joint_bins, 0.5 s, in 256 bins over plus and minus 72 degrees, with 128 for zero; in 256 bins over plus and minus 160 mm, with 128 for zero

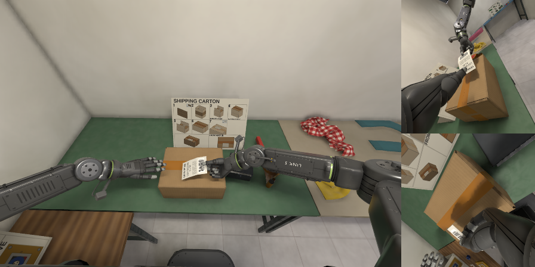R joints 60 46 -94 105 -78 29 -53, 434 -7 1002, 2 100 -4, 2 -4 -100, 0, tips 13 30 105, 18 42 103, 6 41 102, -8 34 56, -18 33 50. L joints 19 74 -51 117 98 -31 -48, 387 221 974, 8 -17 -98, -42 89 -19, 25, tips 47 -87 62, 23 -121 81, 4 -129 85, -15 -122 81, -34 -103 72. Torso joints 870. Base. Camera 130 2 1539, 66 1 -75, 2 -100 0

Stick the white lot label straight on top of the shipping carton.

128 128 128 128 126 128 129 1 128 128 128 128 128 128 128 128 128 128 128 128 128 128 128 128 128 128 128 128 128 128 79 128 128 128 128 128 128 128 128 128 128 128 128 128 128 128 128 128 128 128
